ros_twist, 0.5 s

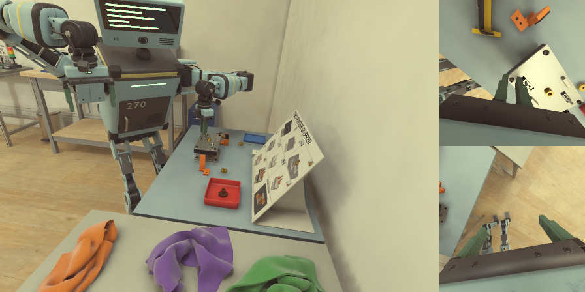R 407 -288 293, 0 0 -100, 0 -100 0, 110. L 367 182 93, 0 0 -100, 99 -17 0, 16. Base. Camera 1218 -418 531, -69 57 -45, 61 79 7

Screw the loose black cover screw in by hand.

right_twist: {linear: {x: 0.000, y: 0.000, z: 0.000}, angular: {x: 0.00, y: 0.00, z: 0.00}}
right_gripper: {position: 0.110}
left_twist: {linear: {x: 0.000, y: 0.000, z: 0.000}, angular: {x: 0.00, y: 0.00, z: -2.18}}
left_gripper: {position: 0.000}
cmd_vel: {linear: {x: 0.000, y: 0.000}, angular: {z: 0.000}}
